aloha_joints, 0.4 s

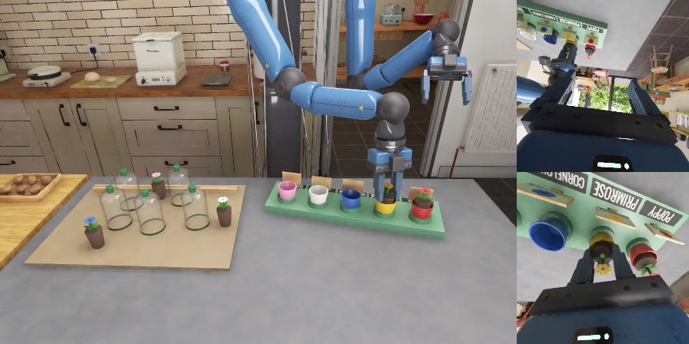R joints -29 31 65 -6 -88 34, 594 39 976, 18 -2 -98, 9 100 0, 35. L joints 32 -2 135 42 -101 -42, 462 283 1161, 64 -37 -67, 50 87 0, 94. Torso joints 824. Base. Camera 1232 -470 1487, -84 22 -50, 27 96 -4
[0.561, -0.040, 2.354, 0.732, -1.770, -0.729, 1.00, -0.499, 0.548, 1.135, -0.101, -1.535, 0.586, 0.37, 0.824, 0.000, 0.000, 0.000]

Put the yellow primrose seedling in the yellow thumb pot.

[0.562, -0.040, 2.354, 0.732, -1.770, -0.729, 1.00, -0.499, 0.548, 1.134, -0.101, -1.535, 0.586, 0.52, 0.824, 0.000, 0.000, 0.000]
